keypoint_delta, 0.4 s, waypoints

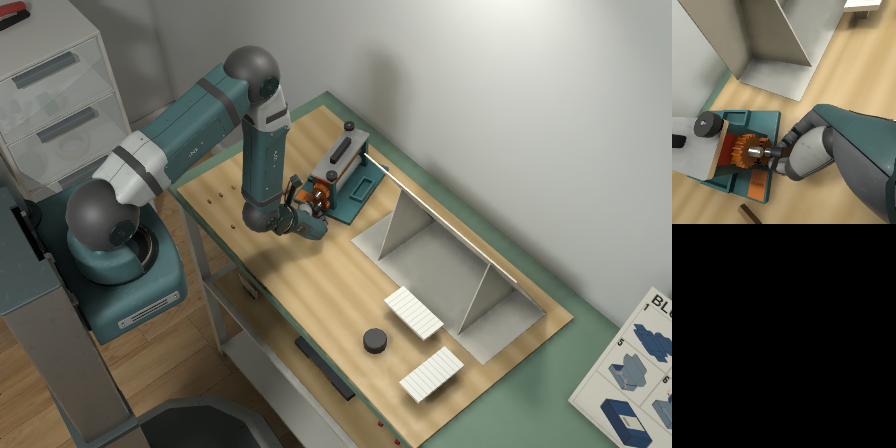R -81 1419 1161, 7 49 87, 68 62 -40, 6, tips 15 32 124, 16 60 126, 7 45 63. Base. Camera 1467, -2 78 62, 100 2 0

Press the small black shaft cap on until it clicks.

R505500506503504498494497503t502523492i504477491m500500501 B500500500
